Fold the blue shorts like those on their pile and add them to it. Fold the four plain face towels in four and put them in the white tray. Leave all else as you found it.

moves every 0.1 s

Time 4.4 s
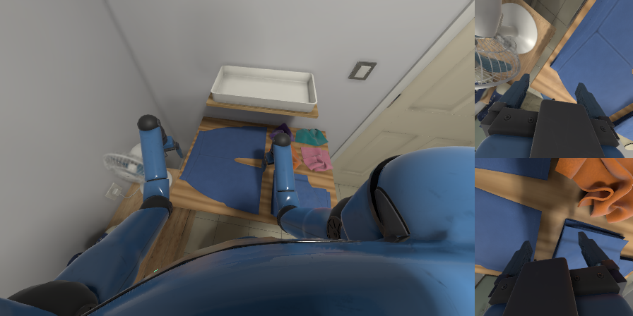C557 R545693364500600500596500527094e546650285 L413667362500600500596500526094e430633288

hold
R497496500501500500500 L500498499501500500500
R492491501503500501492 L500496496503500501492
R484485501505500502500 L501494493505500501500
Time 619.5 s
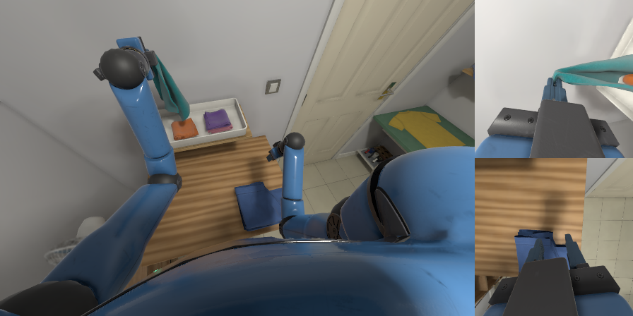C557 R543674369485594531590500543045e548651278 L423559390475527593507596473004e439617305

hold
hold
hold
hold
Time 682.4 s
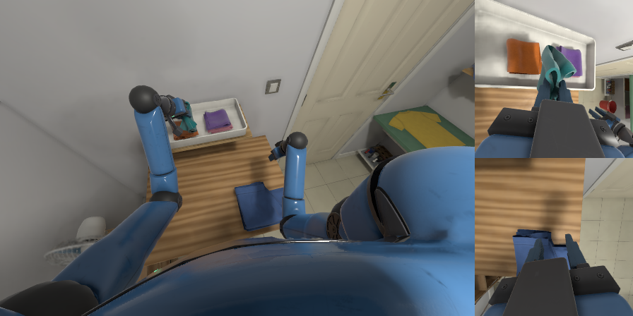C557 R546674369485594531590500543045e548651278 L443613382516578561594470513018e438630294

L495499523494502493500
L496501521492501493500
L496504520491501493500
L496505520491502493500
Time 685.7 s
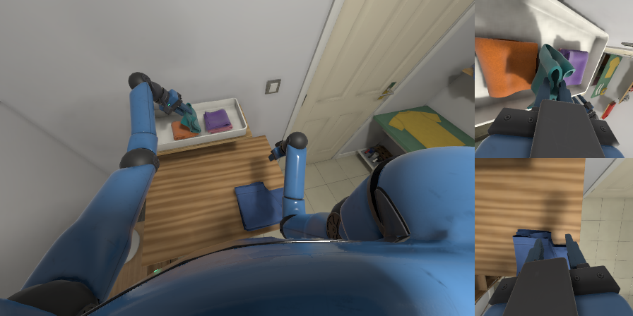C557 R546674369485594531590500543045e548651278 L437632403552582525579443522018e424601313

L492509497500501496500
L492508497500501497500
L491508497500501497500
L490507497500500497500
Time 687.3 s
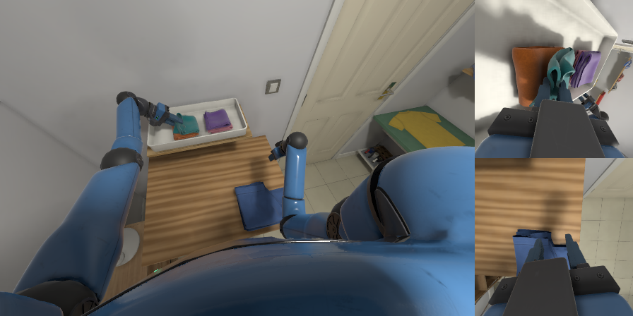C557 R546674369485594531590500543045e548651278 L424644400564573523571432520018e414598311

hold
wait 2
L500498500500500499510
L500497500500500499520
L500496500
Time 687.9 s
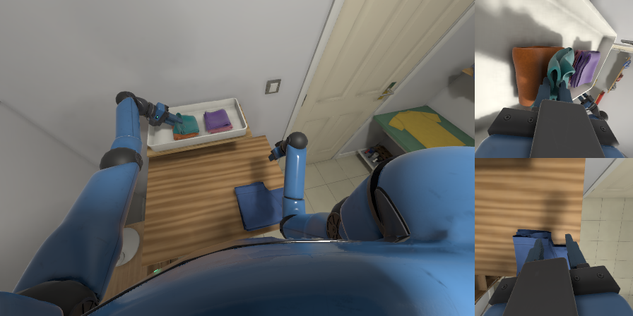C557 R546674369485594531590500543045e548651278 L424644400565573523570432520018e414598311

L501496500
hold
L500498499
L498497499
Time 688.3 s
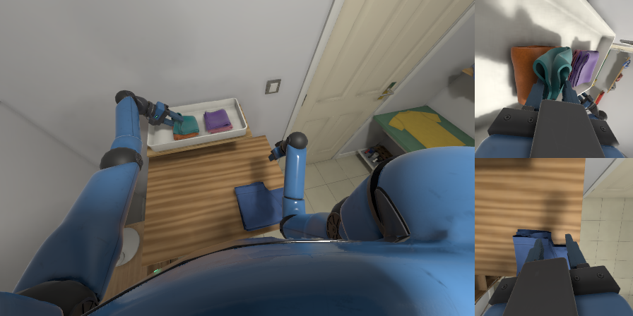C557 R546674369485594531590500543045e548651278 L424643400565573523570432520038e414598312

L496496498
L493493497
L491491497500500500504
L490489496
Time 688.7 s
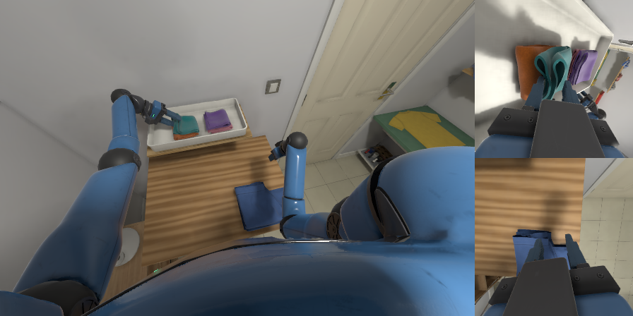C557 R546674369485594531590500543045e548651278 L421640399564573523570432520038e412598311

L489488496
L487488496501499501500
L487488495501499502500
L488490495501499502500
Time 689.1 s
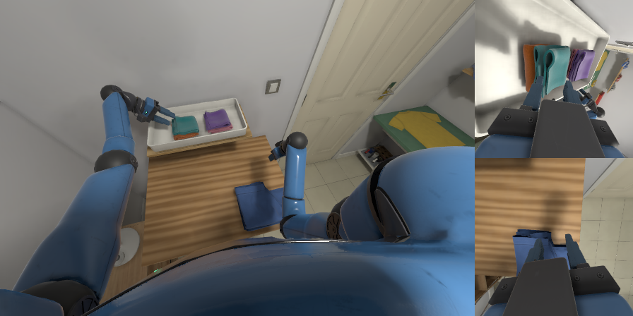C557 R546674369485594531590500543045e548651278 L416636397563573524571432520042e410599310

L488490496501499502500
L489490496501499503500
L491490495501498503500
L493491495501498503500
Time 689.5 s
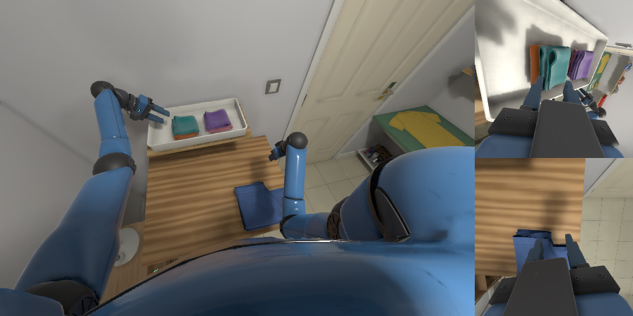C557 R546674369485594531590500543045e548651278 L411631395559576527573435520042e409601308

L494491494501499503500
L495490494501498504500
L496490493501498504500
L497491493501499503500
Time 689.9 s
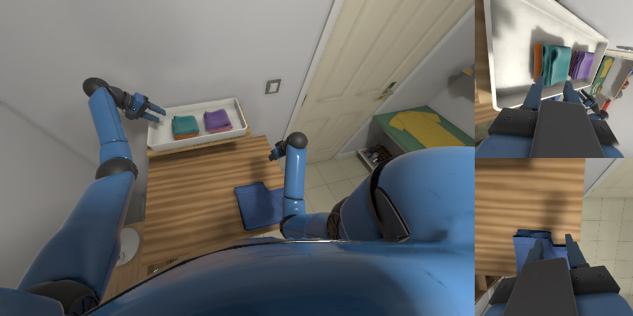C557 R546674369485594531590500543045e548651278 L409626392554579530576439521042e409604306

L498493494501499502500
L499495495501499502500
L500496497
L500498498
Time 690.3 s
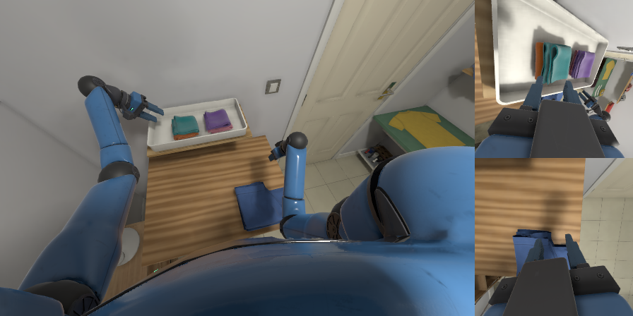C557 R546674369485594531590500543045e548651278 L408624390551580532578441521042e409607305

L500499499500500500500
hold
hold
L502501501500500502500
L505502503500500504500
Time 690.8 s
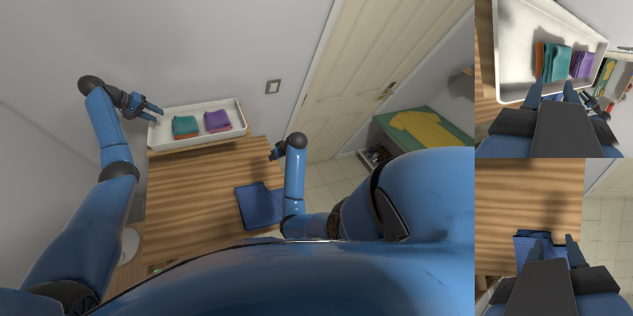C557 R546674369485594531590500543045e548651278 L408624390551580532579442522042e410607305

L508504504499500506500
L509505505498499508500
L510506506498499509500
L510507507498500510500
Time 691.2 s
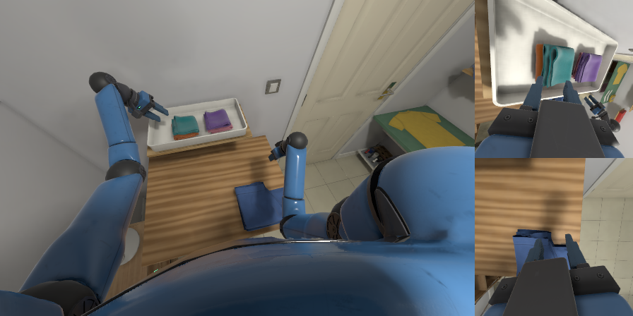C557 R546674369485594531590500543045e548651278 L412626393541586530584452523042e414607307

L509508506498500510500
L509508506498500509500
L509509505498500509500
L509510505497500509500
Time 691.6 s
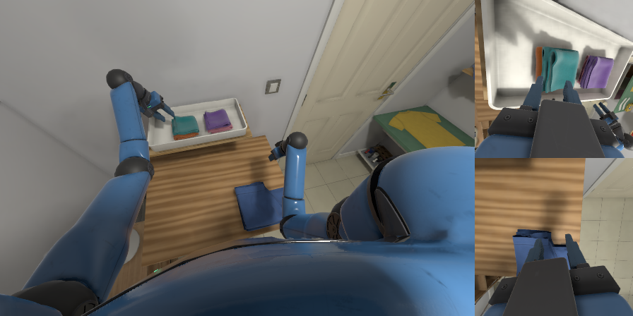C557 R546674369485594531590500543045e548651278 L416630395528592527590465525042e420607309

L509512504496500508500
L508512504496501508500
L506510504497501507500
L504506503498500505500
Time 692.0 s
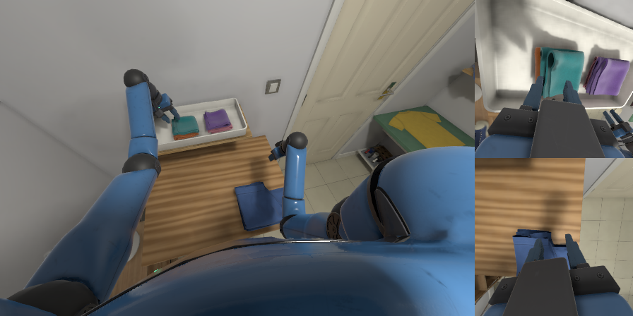C557 R546674369485594531590500543045e548651278 L419635397518596521594477525042e425605311

L502503501
hold
hold
L500502499499500501500
